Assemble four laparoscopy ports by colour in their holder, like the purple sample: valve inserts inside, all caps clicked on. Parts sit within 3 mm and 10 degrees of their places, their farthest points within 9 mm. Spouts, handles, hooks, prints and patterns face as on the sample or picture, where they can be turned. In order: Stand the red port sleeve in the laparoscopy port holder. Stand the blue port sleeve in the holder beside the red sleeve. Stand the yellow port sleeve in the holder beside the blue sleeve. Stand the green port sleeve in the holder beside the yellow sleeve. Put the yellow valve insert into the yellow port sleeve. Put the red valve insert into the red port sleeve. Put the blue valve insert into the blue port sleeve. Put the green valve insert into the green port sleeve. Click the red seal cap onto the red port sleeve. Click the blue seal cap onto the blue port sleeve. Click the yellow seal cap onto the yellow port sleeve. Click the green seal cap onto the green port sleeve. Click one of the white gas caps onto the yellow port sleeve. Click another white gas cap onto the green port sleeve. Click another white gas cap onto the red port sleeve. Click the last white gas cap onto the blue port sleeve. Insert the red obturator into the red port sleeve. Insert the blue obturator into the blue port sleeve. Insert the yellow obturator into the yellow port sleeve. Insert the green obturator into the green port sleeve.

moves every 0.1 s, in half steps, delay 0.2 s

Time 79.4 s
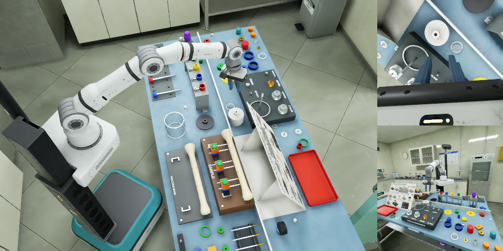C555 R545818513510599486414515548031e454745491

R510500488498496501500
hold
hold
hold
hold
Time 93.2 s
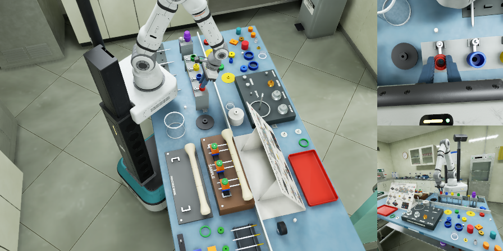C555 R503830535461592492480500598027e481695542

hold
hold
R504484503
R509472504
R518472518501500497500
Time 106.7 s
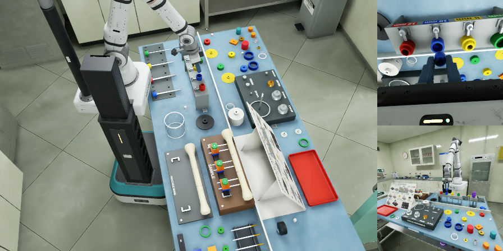C555 R500820554520598505479500598021e433689551

hold
hold
R498510501
R498520501
R498524501
R498518501
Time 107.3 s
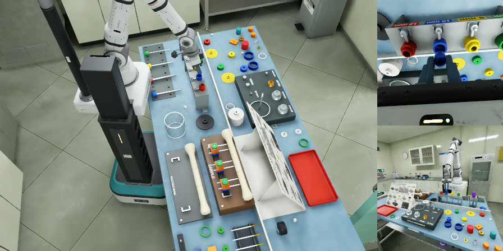C555 R500823553521598504480500598021e436690551

R494510501
R493504499500500504500
R496502500498500510500
R500502500497500517500
R504504500496500520500
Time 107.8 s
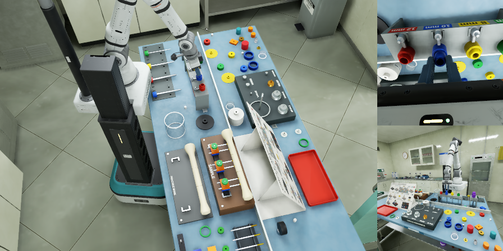C555 R499826553520598504479500598021e438690551

R504506500496500518500
R504506500496500511500
hold
hold
hold
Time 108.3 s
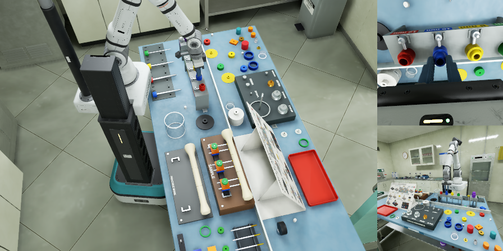C555 R500827553506600501480500598021e444693552

R500504500498500505500
R501510502498500510500
R501514502
R501512502500500504500
R500508500
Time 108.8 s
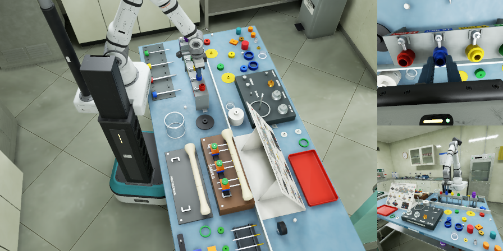C555 R500829554502600500480500598021e446694552

R500504500500500500510
R500504500
hold
hold
hold
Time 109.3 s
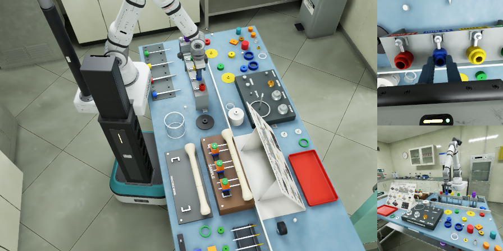C555 R500830554501600500480500598024e448695552

hold
R500482500
R500466504
R501460524499500503500
R502466548498500505500
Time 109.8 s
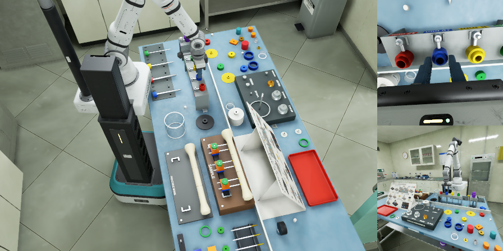C555 R500828554501600500480500598031e447695552

R506474580497500508500
R505482600498500510497
R504492612499500512500
R505502614499502512500
R505516614497502513500
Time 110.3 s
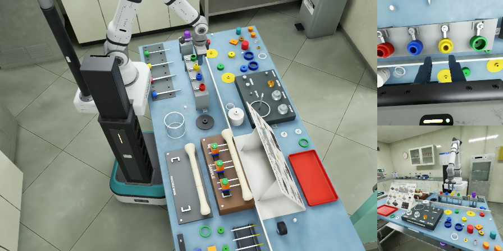C555 R501821574494600498480500598029e444694561

R504526612499500512500
R504538607499500512500
R504550598499500512500
R503572583500500509500
R503588565501500506500
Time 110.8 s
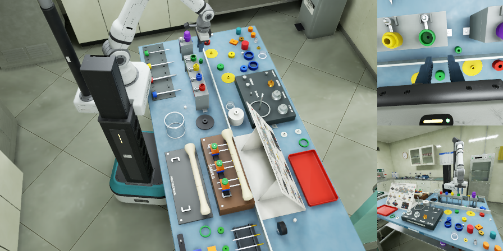C555 R502828602483599496480500598028e455703577

R502592544
R501586524501500502500
R499564507
R501540502
R500518500
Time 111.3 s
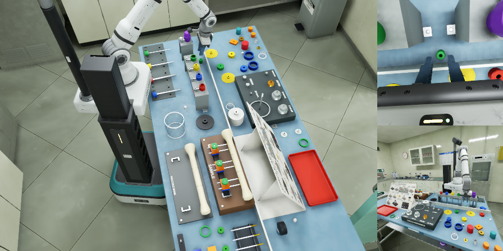C555 R502848612480598496480500598028e466715587

hold
hold
hold
R502510499
R502522499
R500534500
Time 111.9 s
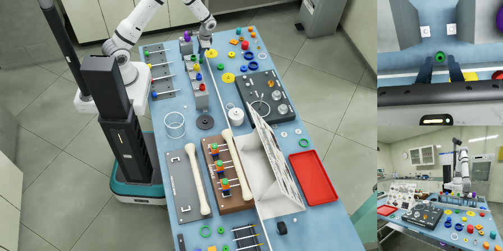C555 R502852613480598496480500598028e468719589

R500536500
R499530498
R500518500
R499508498
R500504500
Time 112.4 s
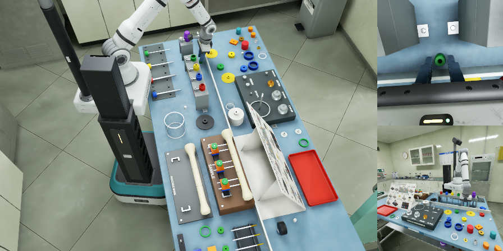C555 R503859613480598496480500598028e472724591

hold
R500500500500500500472
hold
R500500500
hold
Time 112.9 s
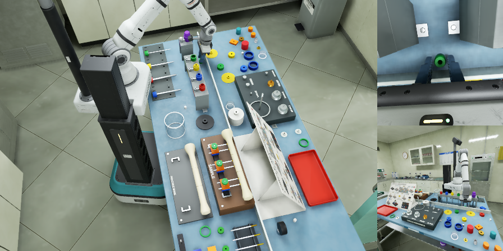C555 R503861612480598496480500598028e472725591

hold
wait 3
R500484500
R500462500
R498432496
R496410493499500498500
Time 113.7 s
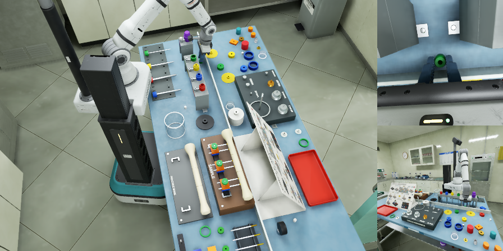C555 R503859613480598496480500598021e471722590

R495394485501500497500
R490390476502500495500
R484394463502500490500
R478404451501500488500
R471420436502500486500
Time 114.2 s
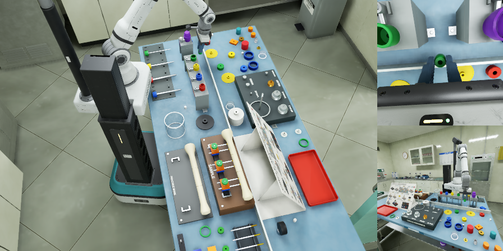C555 R501837610482598497480499598021e460708583

R468438427503500483500
R470462430503500483500
R474486444502500486500
R486506467500500491500
R495516485
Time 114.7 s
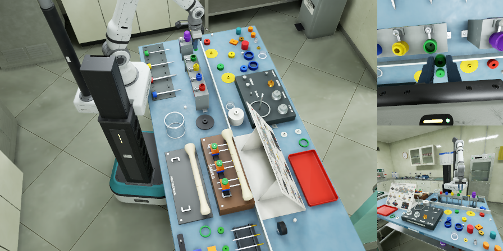C555 R494819594496600500480500598021e439692568

R498514496
hold
hold
hold
R500512500502500499500
